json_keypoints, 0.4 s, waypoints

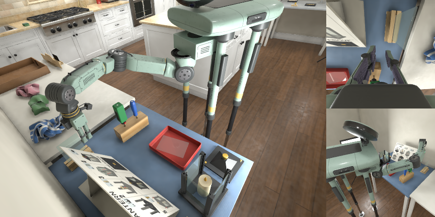R 824 92 941, 4 -9 -99, 45 -89 10, 26. Base. Camera 714 711 1505, -32 -68 -66, -87 48 -7
{"arm": {"points": [819.4, 103.4, 1060.9, 813.5, 112.6, 939.2, 834.3, 71.9, 943.8]}, "base": [0.0, 0.0, 0.000]}

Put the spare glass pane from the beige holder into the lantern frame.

{"arm": {"points": [908.9, 51.0, 1081.8, 898.6, 71.2, 961.7, 918.0, 29.5, 961.8]}, "base": [-0.2, 0.0, 0.000]}
